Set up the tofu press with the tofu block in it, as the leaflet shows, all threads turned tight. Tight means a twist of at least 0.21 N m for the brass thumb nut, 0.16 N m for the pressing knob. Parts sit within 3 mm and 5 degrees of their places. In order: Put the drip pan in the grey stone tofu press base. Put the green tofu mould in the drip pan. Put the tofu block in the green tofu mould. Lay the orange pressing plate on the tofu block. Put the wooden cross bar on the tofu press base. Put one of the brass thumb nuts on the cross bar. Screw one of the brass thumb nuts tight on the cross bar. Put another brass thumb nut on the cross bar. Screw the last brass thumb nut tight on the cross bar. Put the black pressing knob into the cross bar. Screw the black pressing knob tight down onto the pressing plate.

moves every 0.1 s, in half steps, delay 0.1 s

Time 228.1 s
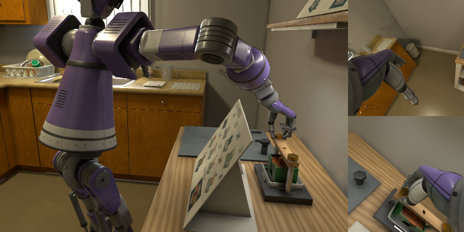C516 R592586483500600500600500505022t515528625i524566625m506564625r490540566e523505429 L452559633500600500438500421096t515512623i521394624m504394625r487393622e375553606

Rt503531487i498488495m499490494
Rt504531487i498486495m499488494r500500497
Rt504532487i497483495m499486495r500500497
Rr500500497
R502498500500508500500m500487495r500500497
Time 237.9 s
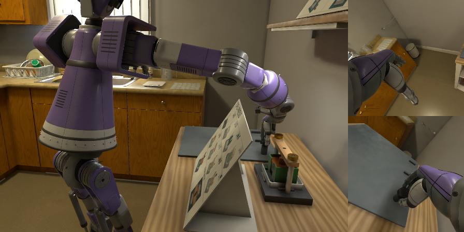C516 R595607521500600500512500599032t515522625i523570625m506568625r490540566e540525462 L452559633500600500438500421096t515512623i521394624m504394625r487393622e375553606

R500486500t500516496
R500462500t502516496i499491498m500494498r500500497
R500440500m500493498r500500497
R498426498500498500500t502516496i498490498r500500497
R491416483r500500497
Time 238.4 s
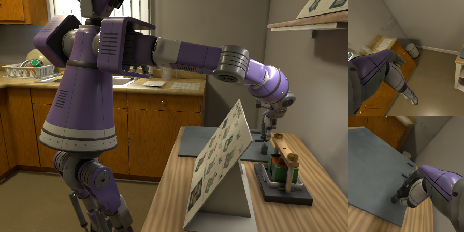C516 R595595521500600500512500599030t514525624i524570625m506568625r490540561e539520457 L452559633500600500438500421096t515512623i521394624m504394625r487393622e375553606

R483414457502500500500t502517496r500501497
R477420435506500500500t502518495i499489497m500493497
R473426426t503521494i499488497m500492497r500501498
R474430420504500502500t503522494m500491497
R476440413504500502500i498488497r499501499
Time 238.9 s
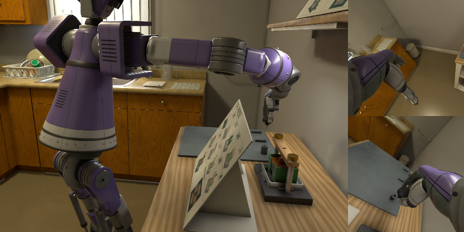C516 R589573503501600503512497599029t515525624i524569626m506568625r490541557e529515436 L452559633500600500438500421096t515512623i521394624m504394625r487393622e375553606

R482456407504498502500
R487472397r500501499e458514451
R495490394e463516462
R503506394500500500500
R511520397496494500500
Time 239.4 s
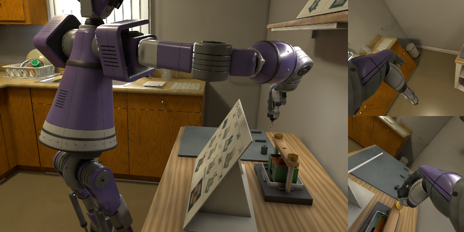C516 R586567478501600505512495599029t515525624i524569626m506568625r490543556e518517423 L452559633500600500438500421096t515512623i521394624m504394625r487393622e375553606

R518530409490482501500
R518526437490482501500
R508512473494490500500
R502502494
hold
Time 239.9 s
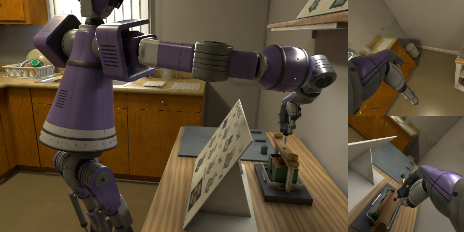C516 R589572461500600500501500600029t515525624i524569626m506568625r490543556e521517426 L452559633500600500438500421096t515512623i521394624m504394625r487393622e375553606

hold
R504512500500502504500
R504522498500502506500
R504522498
R502516500
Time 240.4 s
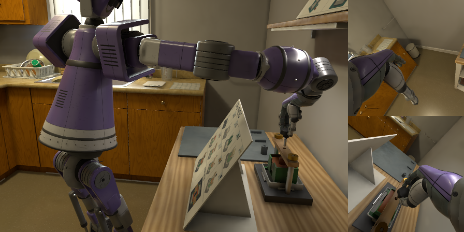C516 R590576461497600500502500600029t515525624i524569626m506568625r490543556e523517427 L452559633500600500438500421096t515512623i521394624m504394625r487393622e375553606

R500510500
hold
R500500500
hold
R500502500
R500512500
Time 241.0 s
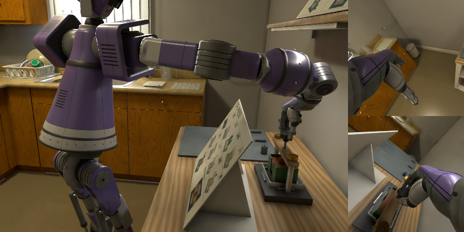C516 R590577461497600500502500600029t515525624i524569626m506568625r490543556e523517428 L452559633500600500438500421096t515512623i521394624m504394625r487393622e375553606

R500522500
R500526500
R500522500
hold
R500502498
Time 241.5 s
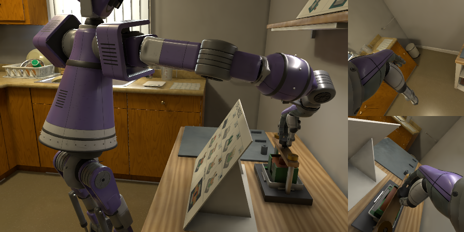C516 R590582461497600500502500600029t515525624i524570626m506568625r490543556e524517429 L452559633500600500438500421096t515512623i521394624m504394625r487393622e375553606

hold
hold
R498502500498512498500t504519495m500492498r500501500
R496502502498528496500t503518496i498488497m500493498
R496502502500558496500t503517496i498489497m500494498
R498502500500582500500t504517496i498490498
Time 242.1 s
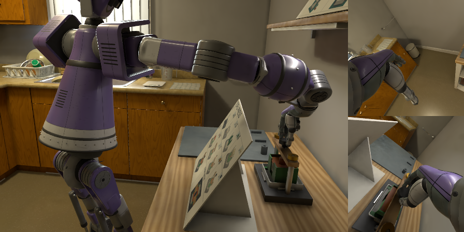C516 R590582461500600499525501597029t514524625i524569625m506568625r490543556e517517422 L452559633500600500438500421096t515512623i521394624m504394625r487393622e375553606

R498502500500588502500t504517496
R498502500500582500500t504516496i499491498m500495498e458474469
R498502500500574500500
R498502502502566500500
R498502502502562500500e494468498
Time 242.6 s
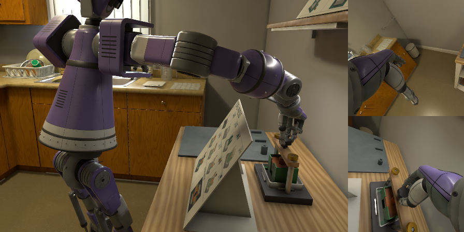C516 R590582461499600500584501555030t515524625i524569626m506568625r490544556e508509415 L452559633500600500438500421096t515512623i521394624m504394625r487393622e375553606

R496502504500560502500e496490498
R496502504500562502500
R498504504500574502500
R498504504500584502500
R498504504498594500500e538522525
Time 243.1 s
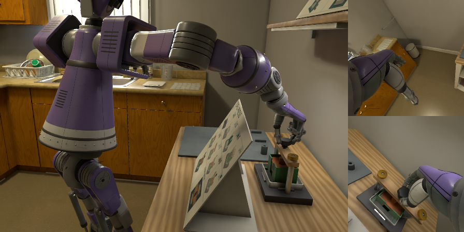C516 R589582461499600500600501501030t514524624i524570626m506568624r490544556e510509416 L452559633500600500438500421096t515512623i521394624m504394625r487393622e375553606

R498506504498598500500
R500506504498596502500
R500506504498598502500
R500506504498602502500
R502506502500600502500
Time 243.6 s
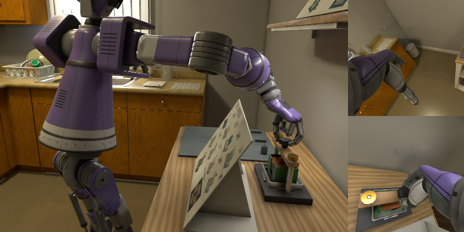C516 R589582461501600500553500415030t514524624i524569625m506568624r490544556e525514429 L452559633500600500438500421096t515512623i521394624m504394625r487393622e375553606

R502506502500598502500
R502506502498594502500
R502504502498564502500
R502504502
Rt505516496m500496499
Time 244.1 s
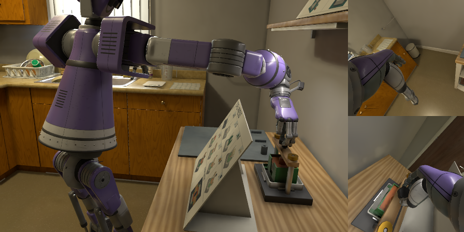C516 R589582461500600500492500400030t514524624i524569625m506568624r490544556e533517442 L452559633500600500438500421096t515512623i521394624m504394625r487393622e375553606

hold
Rt504513497i499493498
R502506500500496500500t501505500i500497500m500499500
R502506498502486500500t500499500i500501500m500501500
R502506498502450500500t500499500i500501500
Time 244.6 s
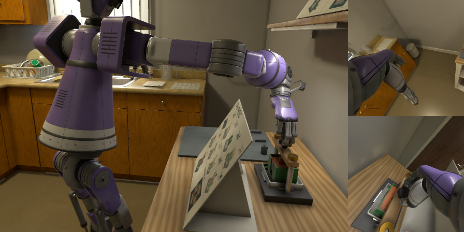C516 R589582461501600500494500400031t514523625i524570625m506568624r490544556e533517441 L452559633500600500438500421096t515512623i521394624m504394625r487393622e375553606

R502504498500414500500t500499500i500502500m500502500
R500502498500398500500t500498500i500502500m500502500
R498500498502392500500i500502500m500503500e441486428
R498498500502392498500m500501500
R498498502502390498500t500499500i500501500r500499501
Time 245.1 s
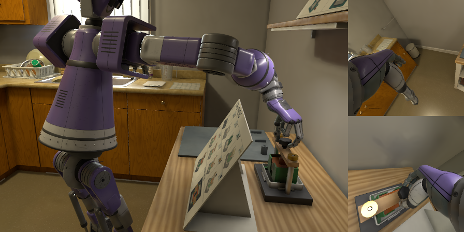C516 R590583461499600500571501429038t515520625i524572625m506572625r490544556e519513424 L452559633500600500438500421096t515512623i521394624m504394625r487393622e375553606

R500498500502392498500m500501500r500498505
R500498500502398498500t500500499r500497506e447484460
R500498500502412498500t500501500r500498506
R502498498504422498500r500499504
R502498498502432500500e498464504
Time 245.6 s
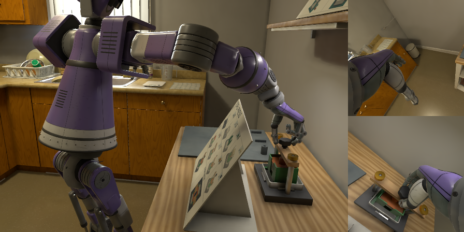C516 R589583461499600499599501516039t515520624i524573625m506573625r490540563e508507415 L452559633500600500438500421096t515512623i521394624m504394625r487393622e375553606

R504496500502442498500
R504498500502446498500
R504498498502444498500
R502500498500436500500m500500501r500500501
R500500502500430500500r500500502
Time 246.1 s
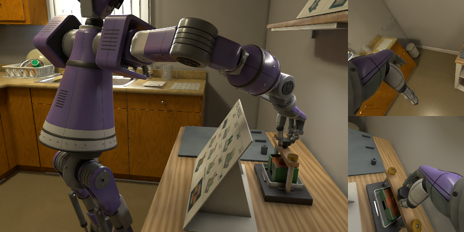C516 R589583460499600500575501566038t515520625i524573625m506573625r490540564e510510416 L452559633500600500438500421096t515512623i521394624m504394625r487393622e375553606

R500502502500420500500
R500502502500404498500
R500500502500394498500
R502500502500392498500
R502500502500424498500
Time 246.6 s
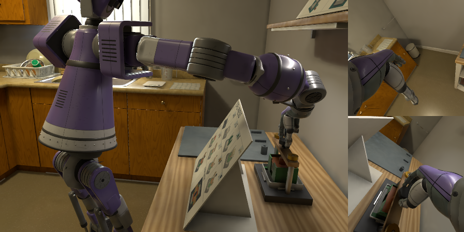C516 R589583461500600500498500600038t515520625i524573625m506573626r490540566e526516431 L452559633500600500438500421096t515512623i521394624m504394625r487393622e375553606

R500500502500466500500
hold
hold
hold
hold
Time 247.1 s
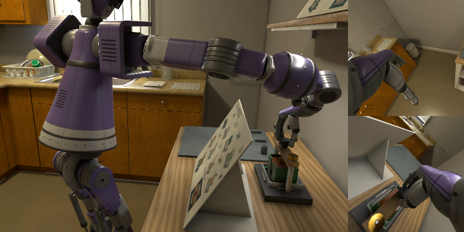C516 R589583461500600500474500597038t515520625i524573625m506573626r490540566e529516436 L452559633500600500438500421096t515512623i521394624m504394625r487393622e375553606

R500502500498504500500t500505500i500496500m500495500
R500500500498510500500t500506500i500495500m500494500
R500498498500516500500t500506500i500495500m500494500
R500500500500526500500t501504499i499498500m500498499
R500502498500556500500t502509498i499496499m500496498r500500498
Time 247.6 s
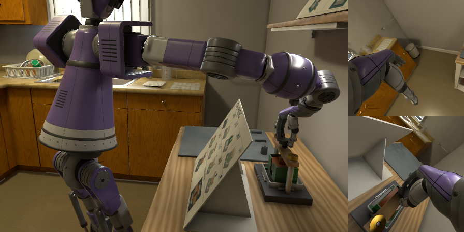C516 R589583461500600499487501599032t514523625i524571626m506570626r490540566e526516432 L452559633500600500438500421096t515512623i521394624m504394625r487393622e375553606

R498502498500588502500t502515496i499493498m500493497r500500497
R498500496500600502500t502516496r500500497
R498498498500600500500t503516496i499492498m499492497r500500497
R498498498502586500500r500500497
R500498500502570500500r500500497e475464484
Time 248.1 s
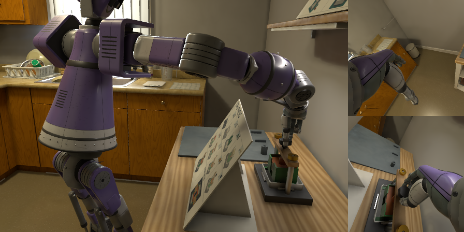C516 R589583461499600499560502580030t514525624i524571625m506570625r490540562e510510416 L452559633500600500438500421096t515512623i521394624m504394625r487393622e375553606

R500498500500562500500t503514497m500492498r500500497
R498498500500560500500
R498498502500558500500r500501498e498466504
R498500502502558502500
R498500502502562502500e502510500
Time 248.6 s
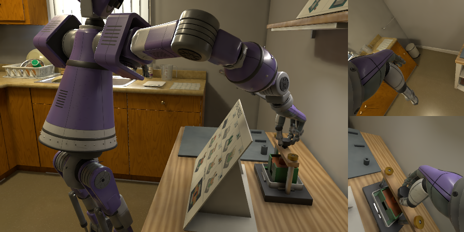C516 R589583461499600500594501534030t514525624i524570625m506569625r490541558e509502417 L452559633500600500438500421096t515512623i521394624m504394625r487393622e375553606

R498500502500566500500t503515496r500501499
R498502502498580500500
R500502502498598502500
R500502502500606502500i498491498r500501499
R500502500500608502500
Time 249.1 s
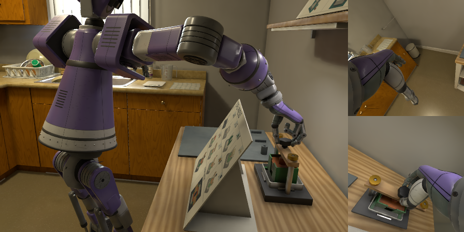C516 R589583461500600501592500460030t514524624i524570625m506569625r490542557e517507422 L452559633500600500438500421096t515512623i521394624m504394625r487393622e375553606

R500502500498608504500
R500502500498606504500
R500502500498608504500
R500502500498604504500
R500502500498576502500i499494499m500495499
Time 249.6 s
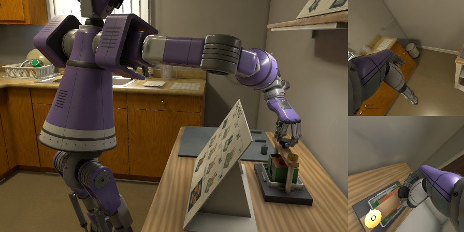C516 R589583461501600501516501401030t513523624i523569625m506567625r490543556e531517439 L452559633500600500438500421096t515512623i521394624m504394625r487393622e375553606

R500502500498534502500
hold
hold
R500502500500494502500t505515497
R500500500500482502500t502507499i500497499m500498499
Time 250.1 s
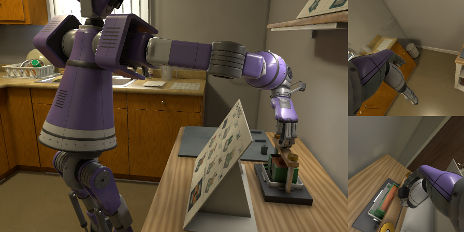C516 R589583461501600500492500400030t513523624i524569625m506568625r490543556e533518442 L452559633500600500438500421096t515512623i521394624m504394625r487393622e375553606

R500502498500446502500t499500500i500500499m500501500
R500502498502410500500t499499500i500501500
R500500498502396500500t499499500i500502500m500502500
R498500498500390500500t500498500i500502501m500502500e443470432
R498500500500390500500t500498500i500503500m500503500
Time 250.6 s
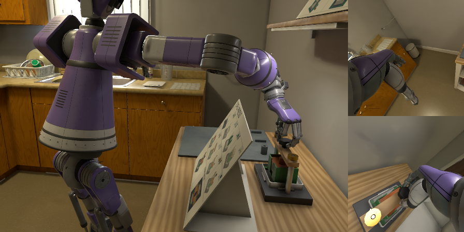C516 R590583461501600500557500418035t513520625i524571625m506570625r490543556e523511427 L452559633500600500438500421096t515512623i521394624m504394625r487393622e375553606

R498500500502392500500
R498500498500394500500t501500500m500502500r500499504
R498500498502396500500r500498506
R498500498502412500500t501501500m501501500r500498507
R502498498502432498500r500499505
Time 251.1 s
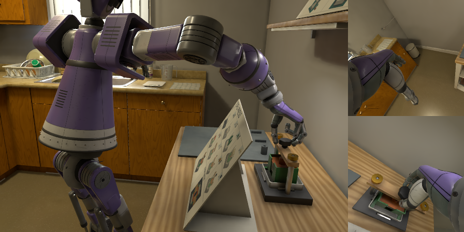C516 R589583461499600500600501504039t514519625i524573625m506573625r490541561e510503417 L452559633500600500438500421096t515512623i521394624m504394625r487393622e375553606

R504498498502440498500t501500500
R504498498500446500500t501500500r500500502
R504498498500448498500
R502500498500448498500
R500500498500440500500r500500501
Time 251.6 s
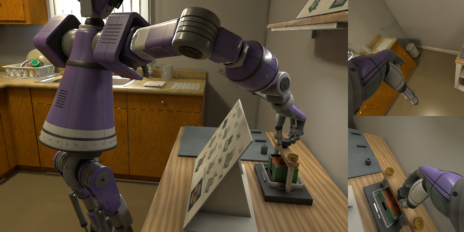C516 R589583461500600499583501555039t515520625i524574625m507574625r490540565e510504416 L452559633500600500438500421096t515512623i521394624m504394625r487393622e375553606

R500500502502434500500
R500502502502424500500
R500502502500408500500
R500500502500396498500
R500500502500392498500
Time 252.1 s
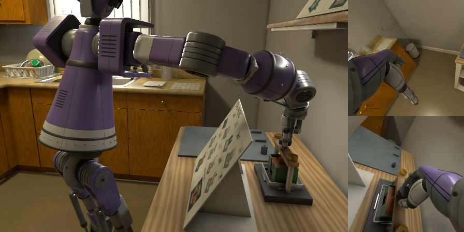C516 R589583461499600500524500597039t515520625i524574625m507574625r490540566e520515424 L452559633500600500438500421096t515512623i521394624m504394625r487393622e375553606

R500500502500412498500
R500500502498456500500
R498502500498488500500
hold
hold
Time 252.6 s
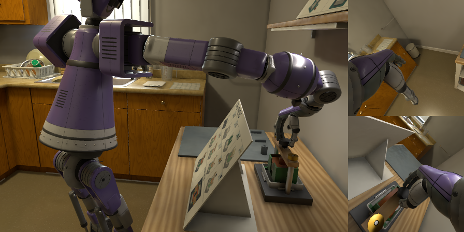C516 R589583461500600501474499597039t515520625i524574625m507574625r490540566e529516436 L452559633500600500438500421096t515512623i521394624m504394625r487393622e375553606

R500502498498504502500t500506500i500496500m500495500
R500502498498510502500
R500500498498516500500t500505500i500496500m500495500
R500500498500526500500t500502499i500499500m500499499
R500500498500558500500t501507498i500497499m500496498r500500499
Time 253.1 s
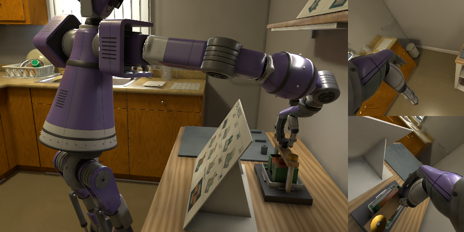C516 R589583461500600499483501599033t514523625i524571625m507570626r490540566e527516432 L452559633500600500438500421096t515512623i521394624m504394625r487393622e375553606

R500502498500588500500t502513497i499495499m499493498r500500497
R498500498500600500500t503515497i499493499m499492498
R498498498500598502500r500500497
R500498498502584500500t503513497r500500497
R500498500502568498500i499492498r500500497e475460486
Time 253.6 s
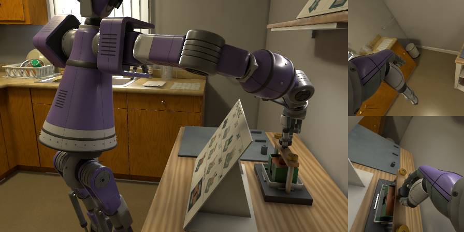C516 R589583461499600499560502580030t515525624i524571626m506570625r490541562e511508417 L452559633500600500438500421096t515512623i521394624m504394625r487393622e375553606

R500498500500562500500t502513497r500500497
R500498500500558500500
R500498502502550500500t501513497r500501497e505460512
R498500502502550502500e502488504
R498500502500556502500
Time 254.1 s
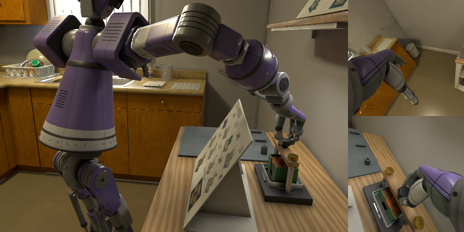C516 R589583461499600500594501533030t514525624i524570625m506569625r490541557e510498418 L452559633500600500438500421096t515512623i521394624m504394625r487393622e375553606

R498502500500564502500r500501499
R498502500500570500500
R500502500498586500500
R500502500498602502500
R500502500500606502500
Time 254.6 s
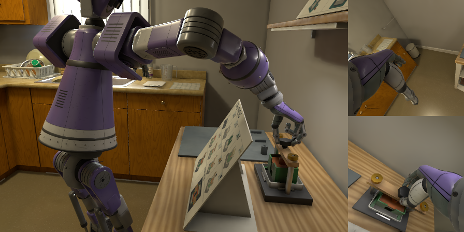C516 R589583461500600500595500469030t514525624i524570625m506569625r490542556e516504422 L452559633500600500438500421096t515512623i521394624m504394625r487393622e375553606

R500502500498608502500
R500502498498610504500
R500504498498606504500
R500504500498608502500
R500502500498596502500i499495499m501496499r500501499
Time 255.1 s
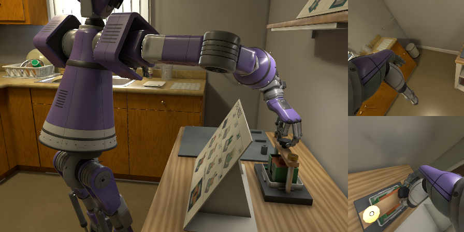C516 R589583461501600501526501403030t513523624i524569625m506568625r490542556e530516437 L452559633500600500438500421096t515512623i521394624m504394625r487393622e375553606

R498502500498556504500
Rt505515496
hold
hold
R500502498500496500500t502510498i499497499m500497499
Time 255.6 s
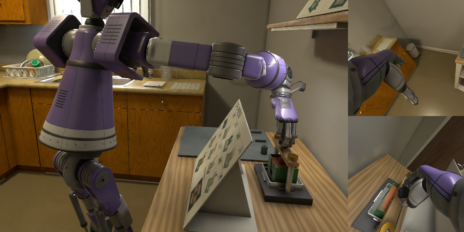C516 R589583461501600500492500400030t514524624i524569625m506568625r490543556e533519442 L452559633500600500438500421096t515512623i521394624m504394625r487393622e375553606

R500502498500482500500t500502500i500499500m500499500
R500502498500446502500t499499500i500501500m500501500
R500502498500412502500t499499500i500501500m500502500
R498502498500394500500t499499500i500502500m500502500e453460435
R498500498502392500500t500499500i500503500m500503500
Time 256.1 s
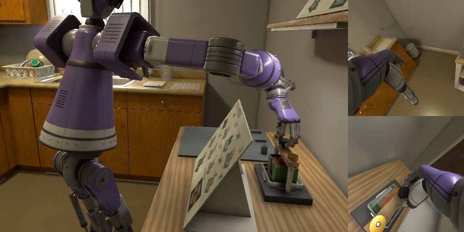C516 R590583461501600500539499408035t514521624i524570625m506570625r490543556e526512431 L452559633500600500438500421096t515512623i521394624m504394625r487393622e375553606

R498500498502392502500t500499500i500501500m500502500
R498500498500392500500
R498498500502392500500m500501500r500499501e445464456
R498498500502396500500i500501500r500498505
R500498500502416498500t501500500r500498506
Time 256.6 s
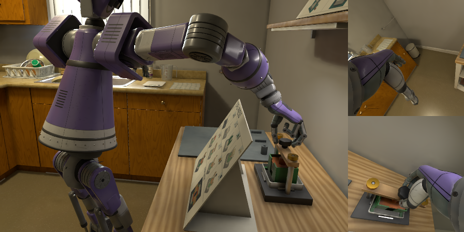C516 R589583461499600500599501485038t514520624i524572625m506573625r490543556e512501419 L452559633500600500438500421096t515512623i521394624m504394625r487393622e375553606

R500500498502436500500
R502498498502446500500
R504498498502450498500
R504498498500454498500r500500501e502502502
R502500498500454498500r500499503
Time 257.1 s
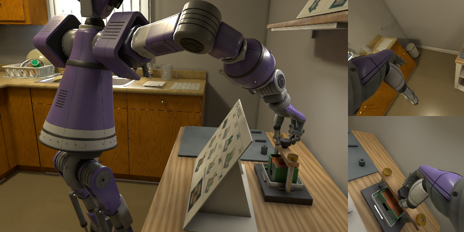C516 R589583461500600500588501547039t515520624i524573625m506573625r490541562e511498419 L452559633500600500438500421096t515512623i521394624m504394625r487393622e375553606

R500502500500450500500r500499503
R500500500500440500500r500500503
R500500502500434500500
R500502502500420500500r500500501
R500502502500402500500
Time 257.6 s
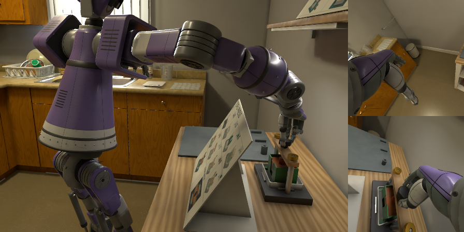C516 R589583461499600499547501588039t515520624i524573625m506573625r490541566e514511419 L452559633500600500438500421096t515512623i521394624m504394625r487393622e375553606

R500500502500392498500
R500500502500394498500
R500500502500426500500
R500502502500466500500
hold
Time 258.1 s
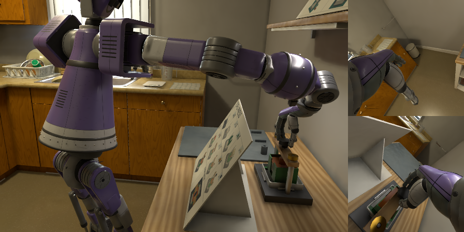C516 R589583461500600501475499597039t515520624i524573625m506573625r490540566e529516436 L452559633500600500438500421096t515512623i521394624m504394625r487393622e375553606

R498502496
hold
hold
R500500500498504500500t500504500i500497500m500496500
R500500500498508500500t500505500i500496500m500495500
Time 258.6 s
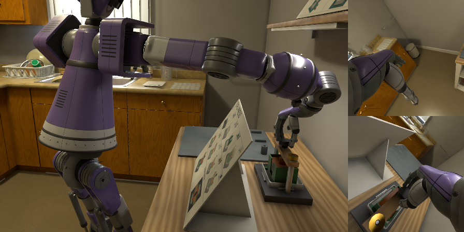C516 R589583461500600500475500597038t515520624i524573625m506573625r490540566e529516435 L452559633500600500438500421096t515512623i521394624m504394625r487393622e375553606

R500500498500514500500t500505500i500496500m500495500
R500500500500526500500t500501500i500501500m500499500
R500500498500558502500t501506499i499499500m500497499r500500499
R500500498500590502500t502512497i499496499m500495498r500500497
R498500496500598500500t502515497i499493499m500493498
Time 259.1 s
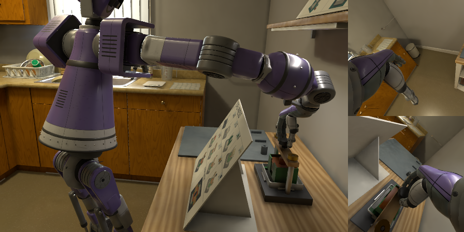C516 R589583461499600499509501600032t514524624i524571625m506570626r490540565e520514424 L452559633500600500438500421096t515512623i521394624m504394625r487393622e375553606

R498500498500600500500t502513497r500500497
R500498498500586500500t502513497i499492498m499491497r500500497
R500498498502570500500
R500498500502562498500r500500497e492448503
R500498500500552498500m500493498
